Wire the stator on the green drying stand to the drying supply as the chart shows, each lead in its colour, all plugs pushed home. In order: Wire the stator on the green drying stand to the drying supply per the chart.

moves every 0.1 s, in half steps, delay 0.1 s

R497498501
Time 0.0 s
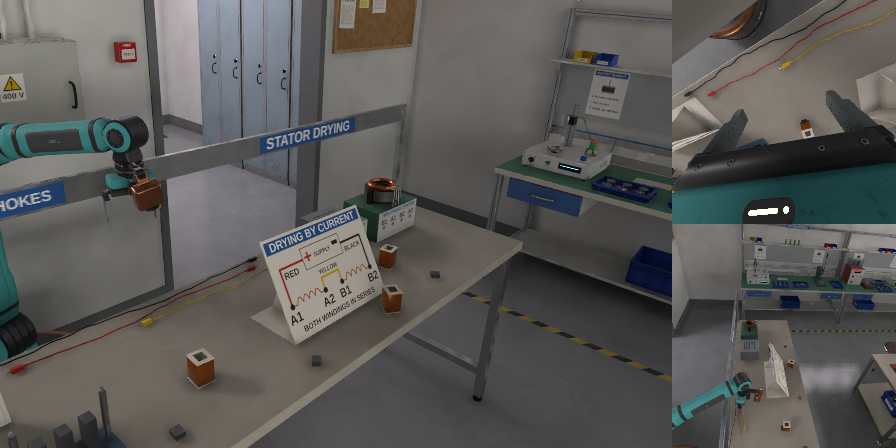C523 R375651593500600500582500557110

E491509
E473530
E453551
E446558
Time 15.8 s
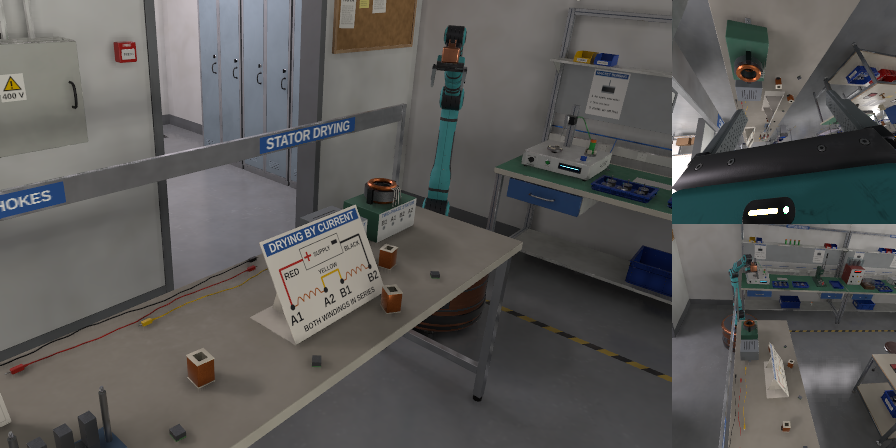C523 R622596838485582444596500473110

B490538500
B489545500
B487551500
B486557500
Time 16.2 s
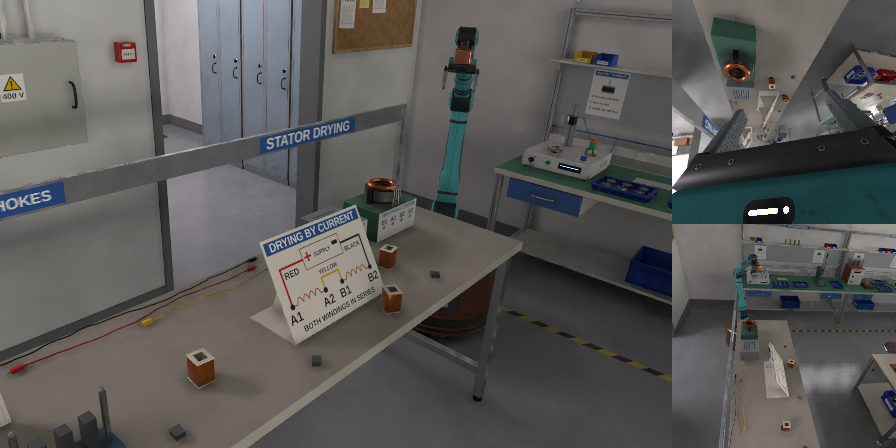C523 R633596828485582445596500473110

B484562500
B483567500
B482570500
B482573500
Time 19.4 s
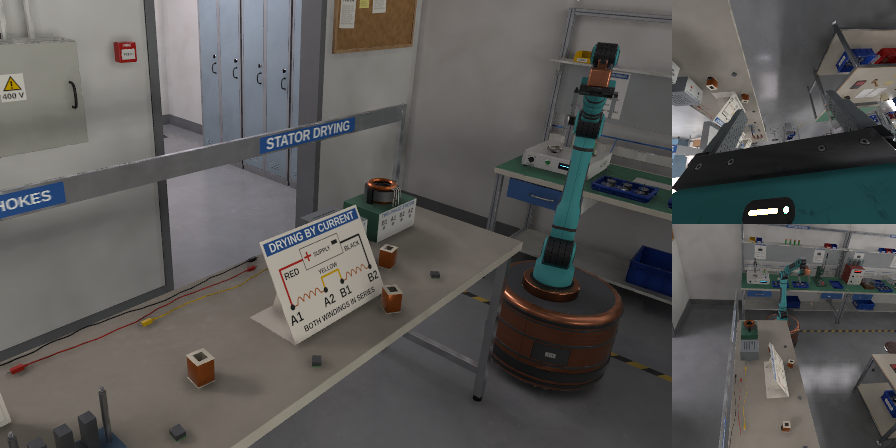C523 R728596738474582449589500455110

B488559426
B488563422
B488567418
B488570415
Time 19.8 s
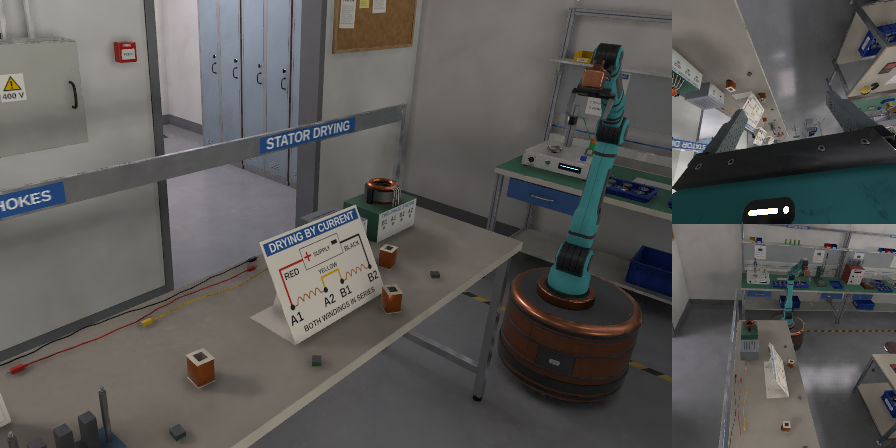C523 R721596733464582455578500438110

B488571412
B487573410
B487574408
B487575408
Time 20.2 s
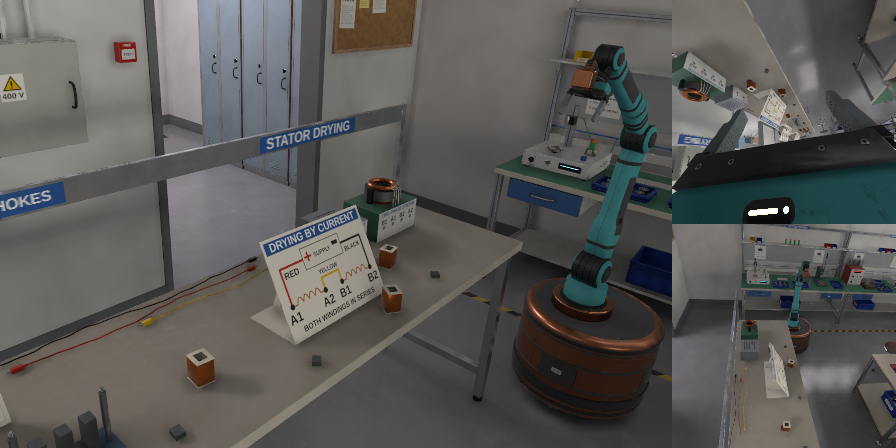C523 R711596729455582465561500421110

B487575408
B487575408
B487574408
B488573410
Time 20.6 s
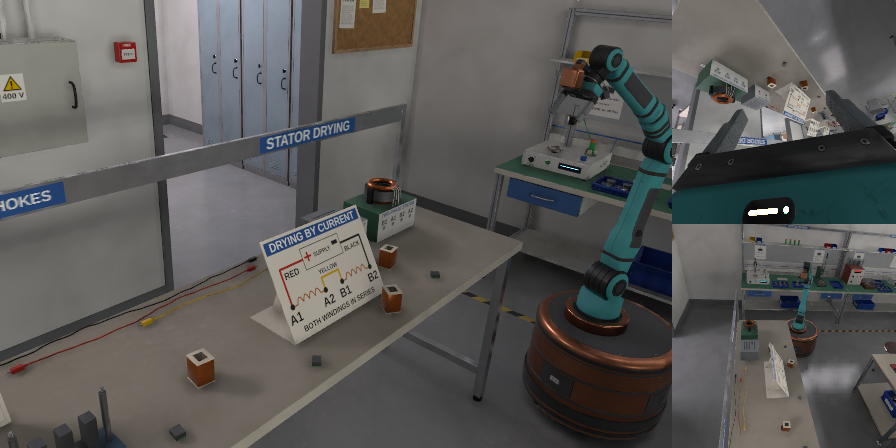C523 R700596728447582477539500408110

B488571413
B488568416
B488565419
B488562423
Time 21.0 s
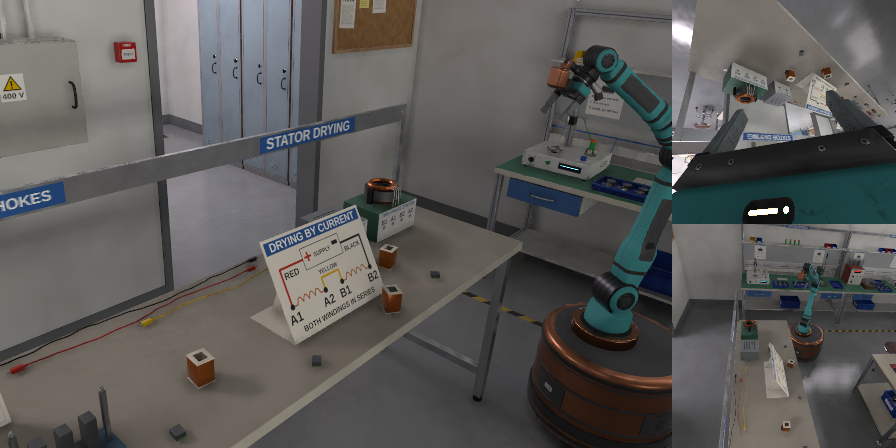C523 R689596730443582491515500401110

B488559428
B489555433
B490550438
B491545443
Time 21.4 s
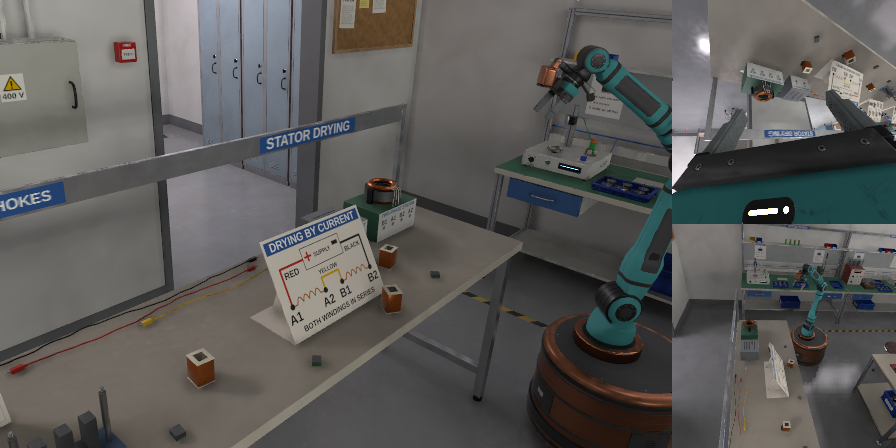C523 R681596733443582503495500400110

B492540450
B493535457
B493529464
B494524470
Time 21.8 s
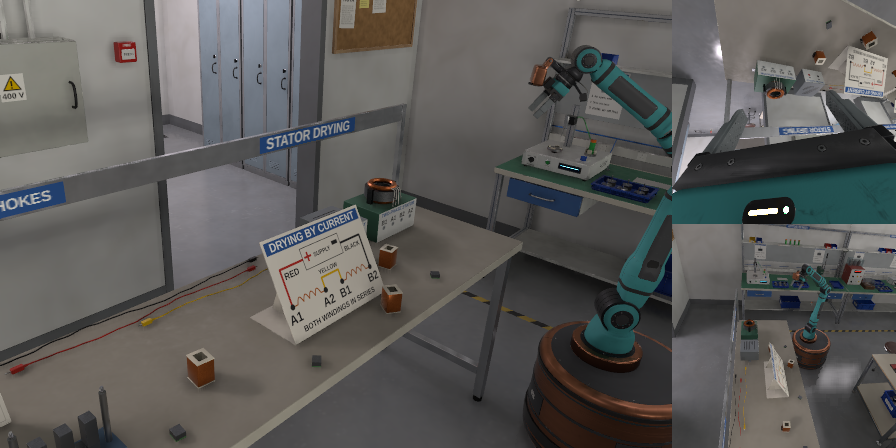C523 R676596736444582511481500402110

B496518478
B498512485
hold
B499504498
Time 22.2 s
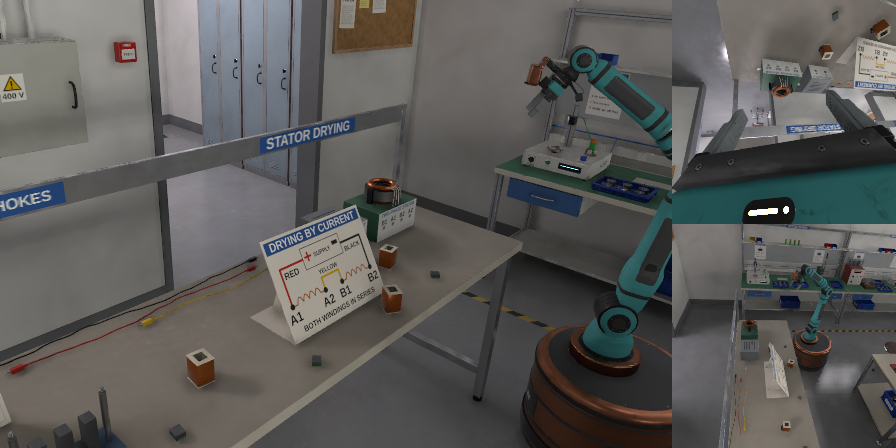C523 R673596738445582515474500403110

B498508500
B497517500
B497525501
B496533501
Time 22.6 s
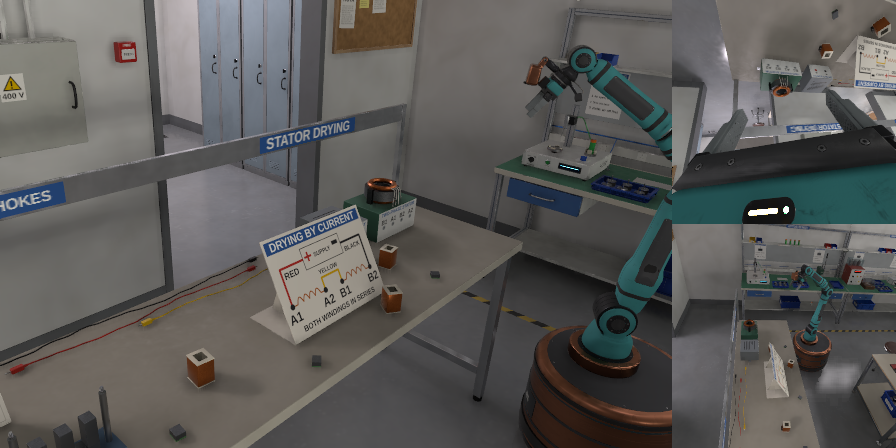C523 R672596736444582515474500404110

B495540500
B493547500
B492554501
B492559501
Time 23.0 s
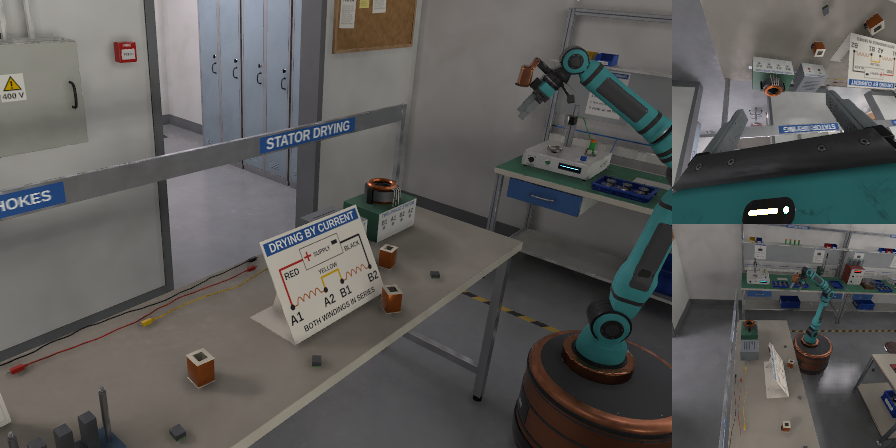C523 R661596726444582515474500404110

B491564501
B491568501
B490572501
B490575501
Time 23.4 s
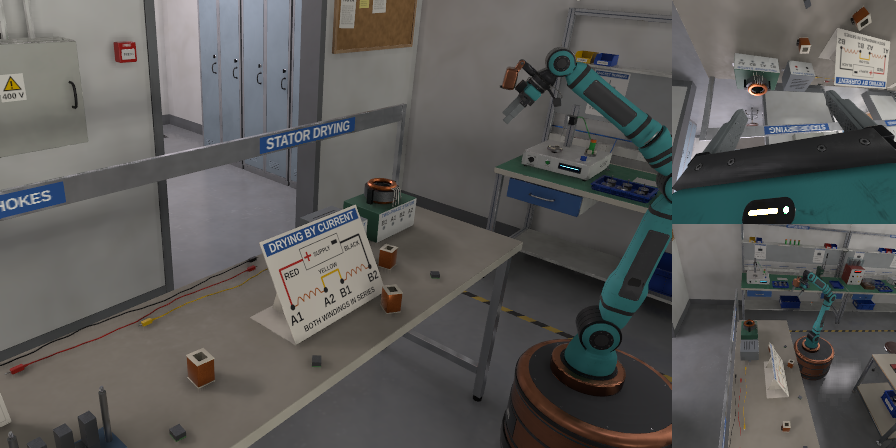C523 R642596708444582515474500403110

B489577501
B489578501
B489578501
B490577501
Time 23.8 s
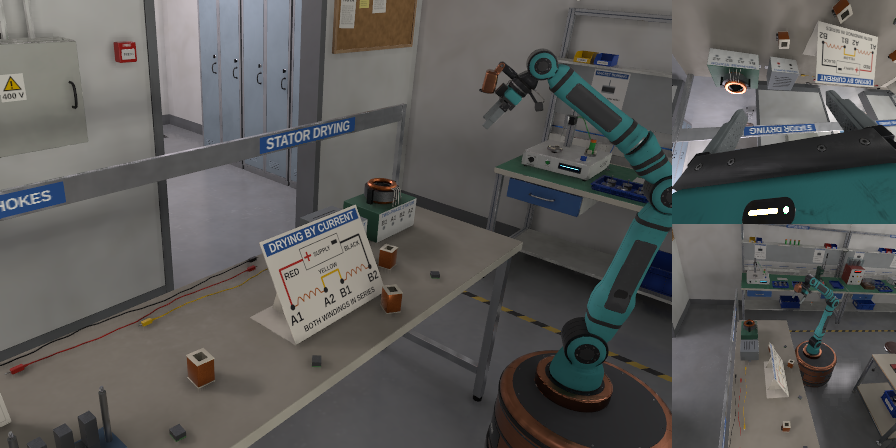C523 R620596686444582515474500403110

B490575501
B490573500
B490570500
B491566501
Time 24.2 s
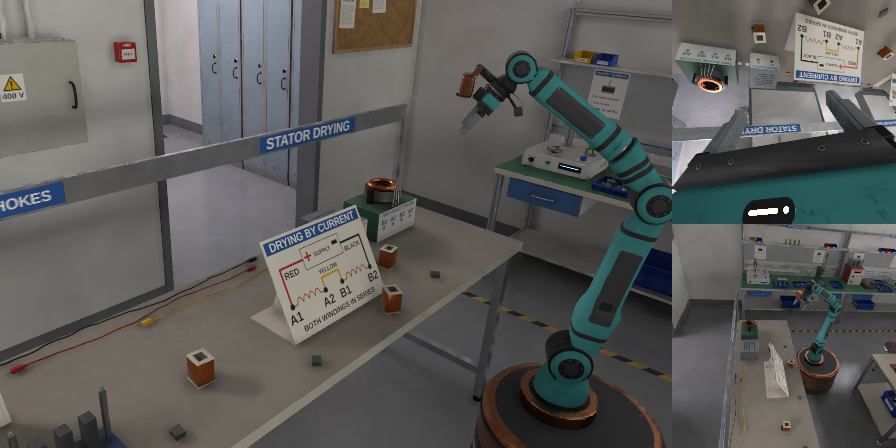C523 R598596665444582514474500403110

B492561501
B492555501
B493549500
B494542501
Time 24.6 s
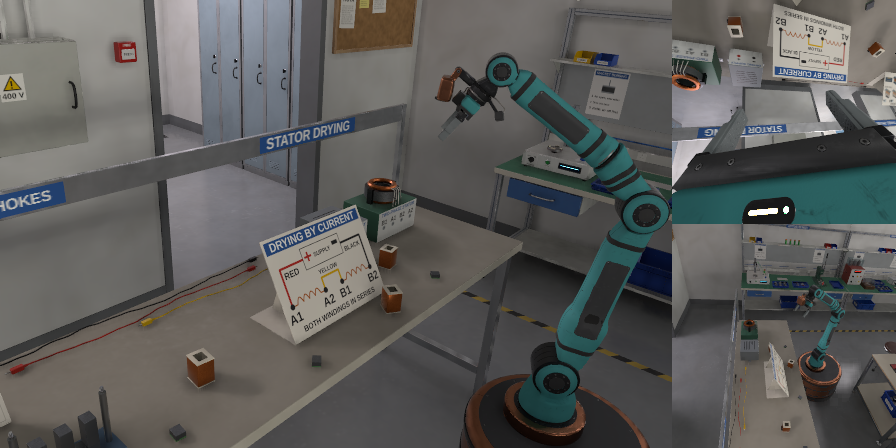C523 R580596647445582514475500403110

B496535500
B496528501
B497520500
B498512500
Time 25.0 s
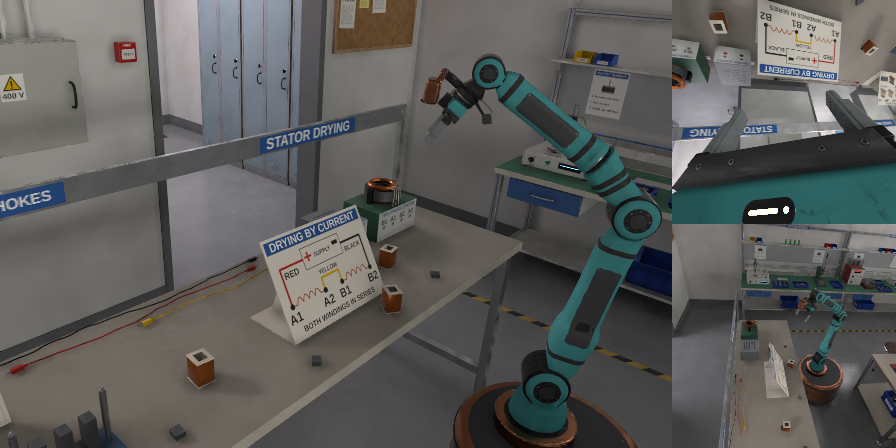C523 R569596636444582514475500403110

hold
hold
hold
hold
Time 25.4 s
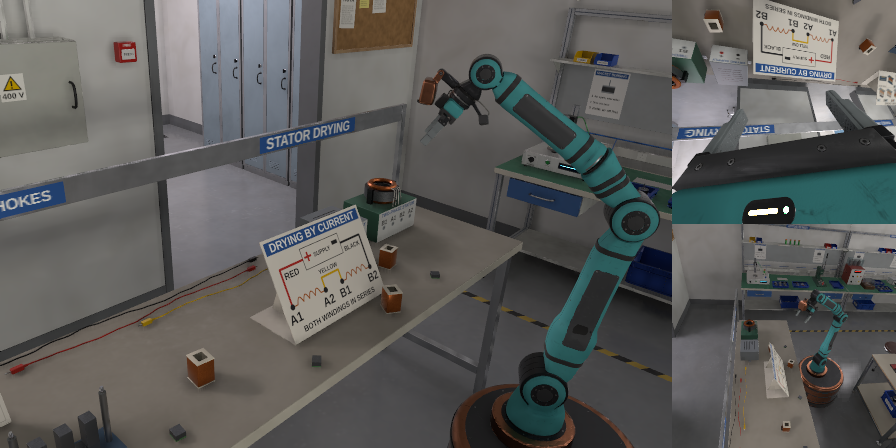C523 R567596634444582514475500403110

hold
R484512500498494501500
R462528504494484502500
R432552509490474502500
R416564511489468505500
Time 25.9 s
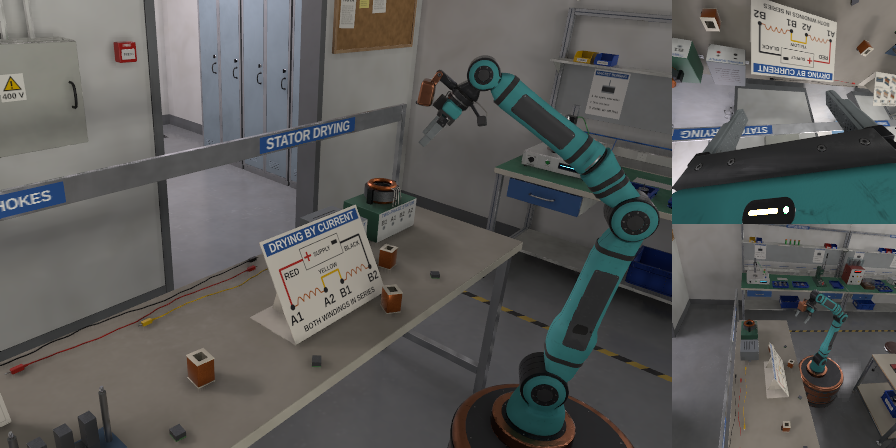C523 R565598634444582511478499402110

R407574513487464504500
R403576512485462506500
R401578513484460505500
R402576513484460504500
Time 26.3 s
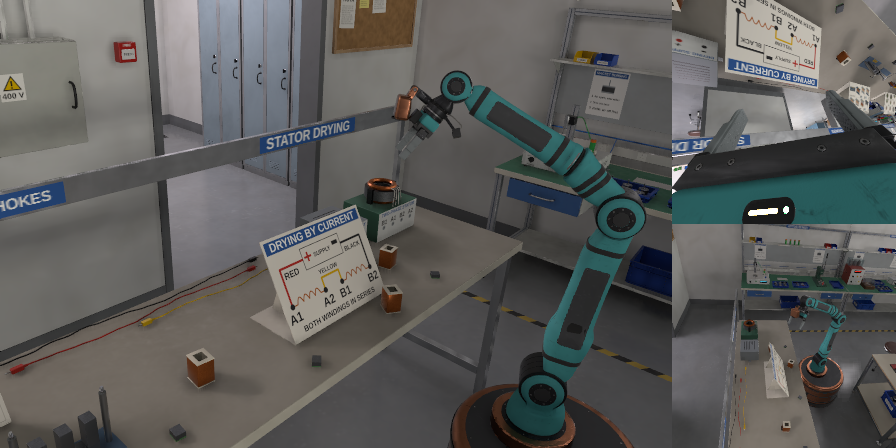C523 R548610637442581493499491400110

R403578513486460503500
R402578512484460500496
R404578513484460499500
R404576513484460498488
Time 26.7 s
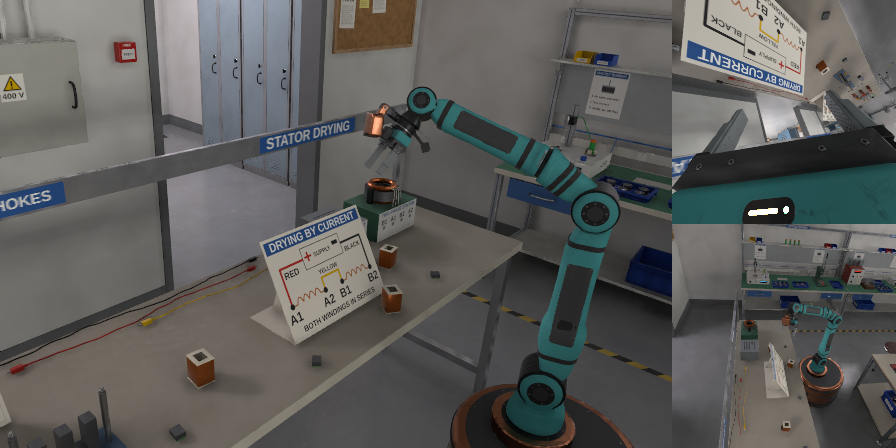C523 R531624639445578471524482405108

R405576514485460500500
R407576513485460499484
R407578515484460497500
R409576517485462494483
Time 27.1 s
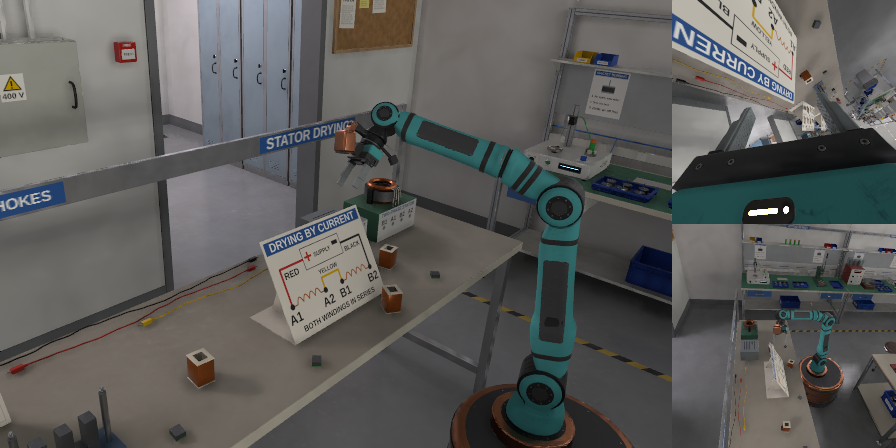C523 R513639642455575452546473415080

R409574516484462495500
R416570514486464495491
R432558512488470496500
R451542509493478496500
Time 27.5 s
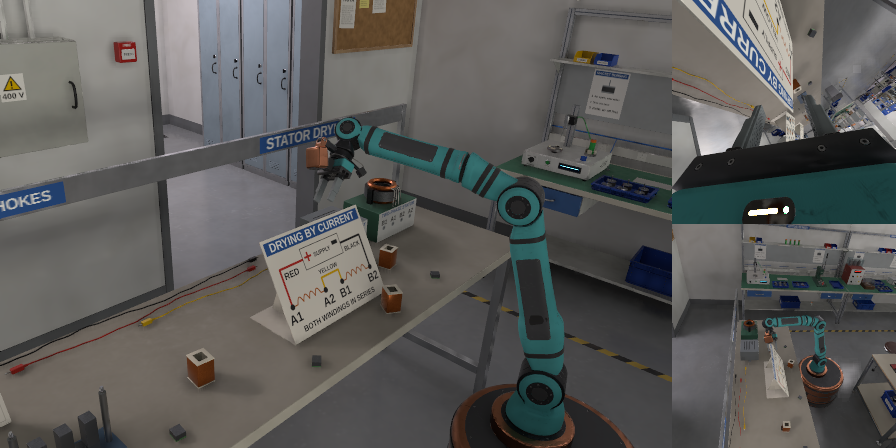C523 R497652645471572437563464431054

R475520506496486499500
R493506501497494500500
hold
R504496499
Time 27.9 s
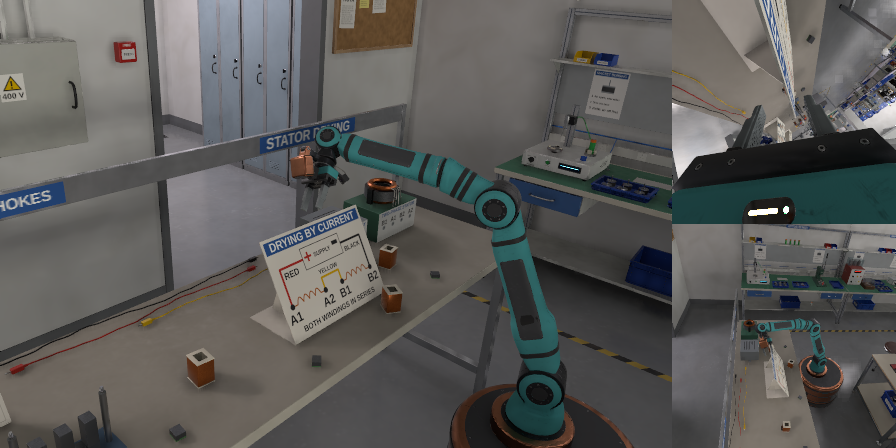C523 R490658646479570431569461439054

hold
hold
hold
hold
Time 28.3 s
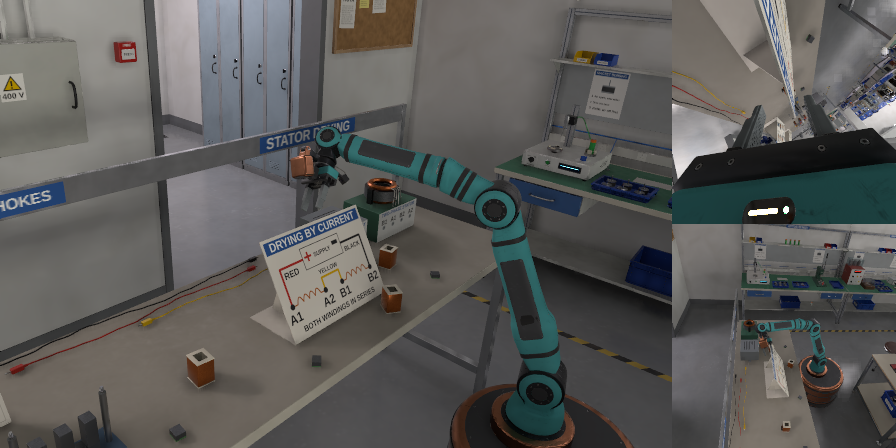C523 R490658646479569431569461439054

R503494500
hold
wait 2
R505510490500500497496
R506524479499498493490
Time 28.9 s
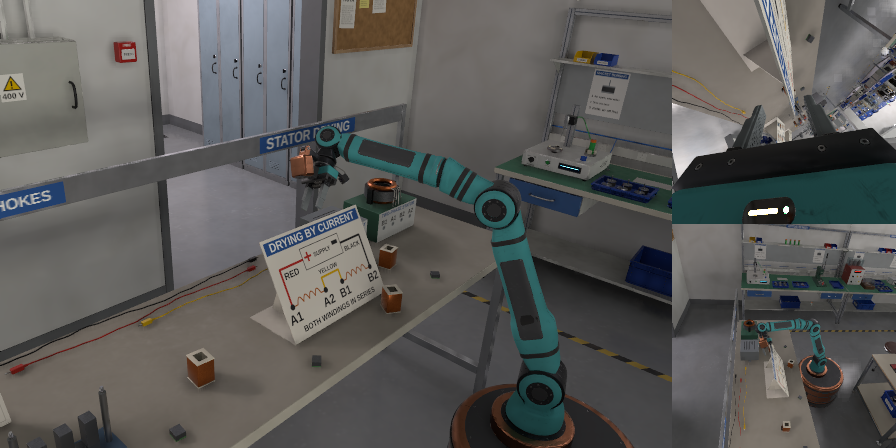C523 R490658646479569431569461439054

R508536469498498491500
R508540466498496489495
R509542468498498489500
R509540468498498489495
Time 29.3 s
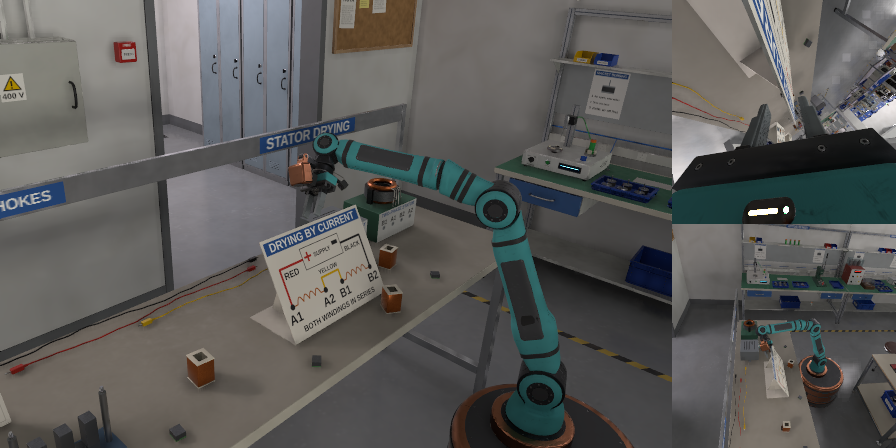C523 R490664642483570430568457441039

R508536472496498490500
R507528475498498491500
R505518485
hold
